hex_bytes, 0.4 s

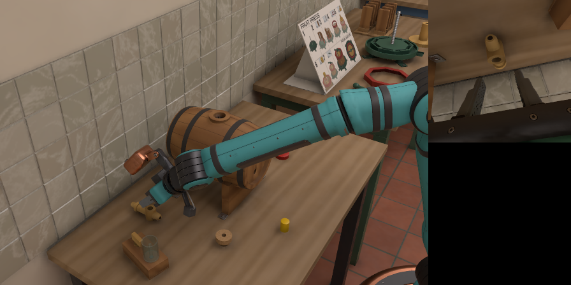R -180 820 952, -57 72 39, -56 0 -83, 48. Camera 898, 0 56 83, 100 1 0

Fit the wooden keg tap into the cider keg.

81580682D8008008008FF
